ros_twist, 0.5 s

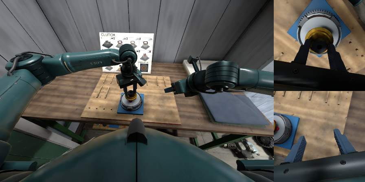R 407 -176 172, 54 21 -82, 35 -94 -1, 63. L 426 34 124, 0 1 -100, -45 89 1, 39. Base. Head 0 49. Camera 107 0 496, 66 0 -75, 0 -100 0

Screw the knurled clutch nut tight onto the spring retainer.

right_twist: {linear: {x: 0.000, y: 0.000, z: 0.000}, angular: {x: 0.00, y: 0.00, z: 0.00}}
right_gripper: {position: 0.063}
left_twist: {linear: {x: 0.000, y: 0.000, z: 0.001}, angular: {x: 0.00, y: -0.01, z: 1.96}}
left_gripper: {position: 0.039}
cmd_vel: {linear: {x: 0.000, y: 0.000}, angular: {z: 0.000}}
head: {pan: 0.00, tilt: 0.00}
